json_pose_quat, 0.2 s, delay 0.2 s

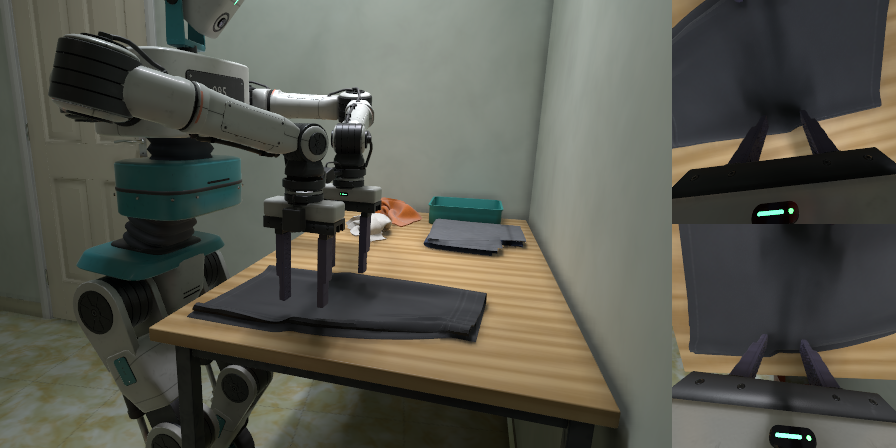R 433 -182 831, 0 0 -100, 100 -4 0, 60. L 442 10 832, 0 0 -100, -100 4 0, 60. Base. Camera 740 -836 1120, -35 91 -22, 93 36 2
{"right": {"position": [0.433, -0.182, 0.831], "rotation": [0.000, -0.720, -0.694, 0.000], "gripper": 0.060}, "left": {"position": [0.442, 0.010, 0.832], "rotation": [0.002, 0.692, -0.722, 0.001], "gripper": 0.060}, "base": [0.000, 0.000, 0.000]}

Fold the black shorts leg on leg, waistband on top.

{"right": {"position": [0.434, -0.181, 0.822]}, "left": {"position": [0.442, 0.010, 0.823]}}
